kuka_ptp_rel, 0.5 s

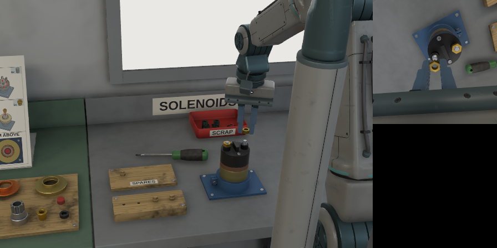R joints -4 14 10 110 -3 56 -151, 489 99 169, 0 0 -100, 22 97 0, 16. Torso joints 496. Base. Camera -545 326 730, 88 -7 -47, -6 -100 3

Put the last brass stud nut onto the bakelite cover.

PTP_REL {A1 -2.35, A2 1.26, A3 -2.85, A4 1.54, A5 0.56, A6 -2.91, A7 -0.66}
GRIP(0.0)
